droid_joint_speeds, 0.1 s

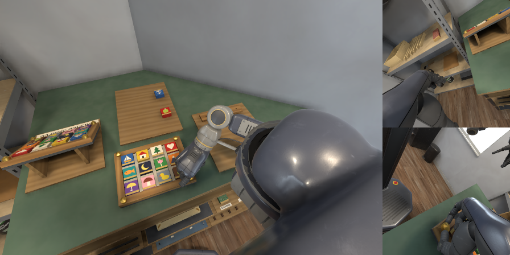R joints 100 60 -104 115 97 -78 -86, 290 -231 24, 11 8 -99, -12 99 7, 7, tips 18 31 106, 18 62 109, 7 45 64, -10 42 58, -22 41 52. L joints 88 63 -54 126 68 -99 19, 373 341 204, 0 0 -100, -100 0 0, 96, tips 15 12 123, 21 -106 124, 4 -106 125, -13 -107 122, -28 -104 102. Torso joints 582. Base. Head -43 49. Camera 89 -53 591, 48 -45 -75, -68 -73 0

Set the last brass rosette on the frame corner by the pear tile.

[-0.01, -0.01, 0.02, -0.03, 0.05, -0.02, -0.03, 0.88, -0.002, -0.014, 0.002, -0.001, 0.019, -0.003, 0.000, 0.000, 0.000, 0.000, 0.000, 0.000, 0.000, 0.000, 0.000, -0.01, 0.00, 0.00, -0.01, -0.01, 0.00, 0.00, 0.00, 0.000, 0.000, 0.000, 0.000, 0.000, 0.000, 0.000, 0.000, 0.000, 0.000, 0.000, 0.000, 0.000, 0.000, 0.000, 0.000, 0.000, 0.000, 0.00, 0.00, 0.00]
